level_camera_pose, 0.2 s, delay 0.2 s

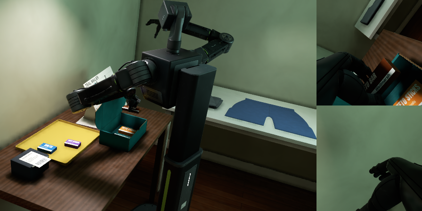R 3 353 1961, -50 77 40, -60 -64 48, 81, tips 13 -10 103, 18 89 104, 3 90 105, -11 90 102, -24 88 86. L -53 744 1600, -12 98 17, -43 10 -90, 29, tips 12 -17 105, 18 -59 105, 3 -59 105, -11 -58 102, -23 -55 92. Base. Camera 913, 5 40 91, 99 -13 0
R501588740450577540440436548081t500500500i500500500m500500500r500500500l500500500 L487686650488598517457510410029t500500500i500500500m500500500r500500500l500500500 B500500500

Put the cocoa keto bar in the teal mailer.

L486707650477597508468500405015t500484497i500508498m500504499r500502500
